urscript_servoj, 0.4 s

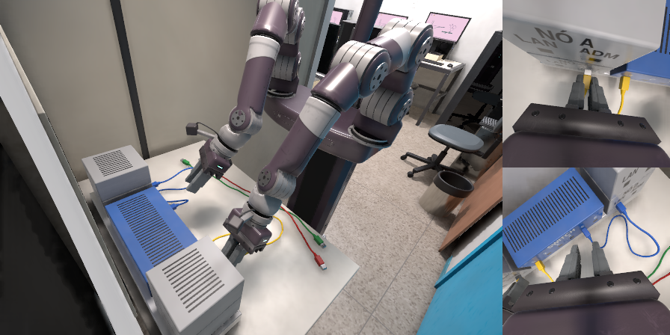R joints -30 35 26 87 107 -30 121, 539 -33 934, 53 -25 -81, -43 -90 0, 24. L joints -2 24 67 57 71 -1 111, 576 174 862, 54 0 -84, 1 -100 0, 13. Torso joints 731. Base. Camera 773 397 1377, -57 -54 -61, -74 66 11
servoj([-0.5321, 0.6139, 0.4590, 1.5217, 1.8599, -0.5313, 2.1181]) # right
rq_move(189) # right
servoj([-0.0406, 0.4180, 1.1675, 0.9970, 1.2462, -0.0257, 1.9341]) # left
rq_move(219) # left
set_torso([0.731])
set_base([0.000, 0.000, 0.0000])

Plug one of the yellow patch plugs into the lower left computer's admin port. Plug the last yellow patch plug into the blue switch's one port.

servoj([-0.5296, 0.6216, 0.4537, 1.5167, 1.8665, -0.5305, 2.1090]) # right
servoj([-0.0400, 0.5075, 1.0412, 1.0338, 1.2536, -0.0253, 1.9261]) # left
rq_move(254) # left
set_base([0.000, 0.000, -0.0002])
